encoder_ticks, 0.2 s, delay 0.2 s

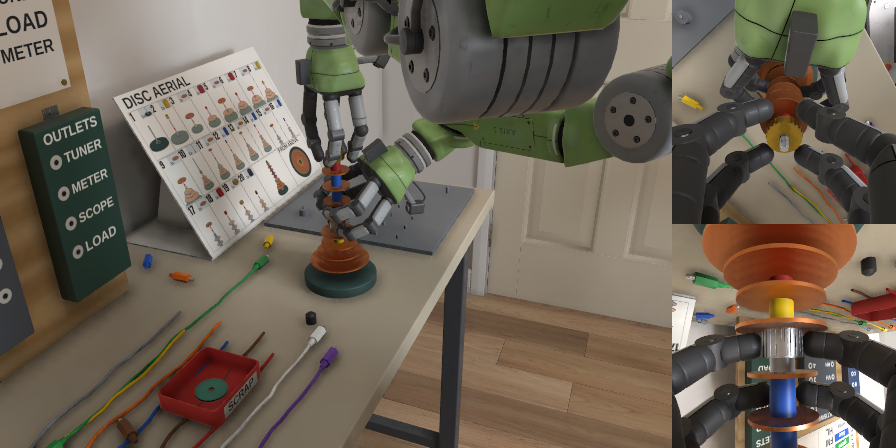R joints 7 4 33 46 85 -88 -153, 598 -51 105, 31 80 -52, -93 36 0, 21, tips 18 -19 131, 18 18 131, -18 15 130, -18 -15 130. L joints -28 34 46 18 42 -121 55, 592 -69 210, 0 0 -100, -97 25 0, 15, tips 19 16 146, 18 -15 147, -18 -15 147, -18 16 146. Torso joints 801. Base. Camera -74 488 520, 69 -57 -44, -65 -76 -4
2126,2092,2426,2574,3020,1043,312,21,18,-19,131,18,18,131,-18,15,130,-18,-15,130,1735,2438,2568,2256,2524,666,2671,15,19,16,146,18,-15,147,-18,-15,147,-18,16,146,801,0,0,2048

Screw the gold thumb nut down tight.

2126,2090,2431,2576,3020,1039,318,17,18,-18,131,18,15,130,-18,15,130,-18,-15,130,1735,2443,2592,2215,2515,683,3292,6,19,12,146,18,-10,147,-18,-9,147,-18,12,146,799,0,0,2048
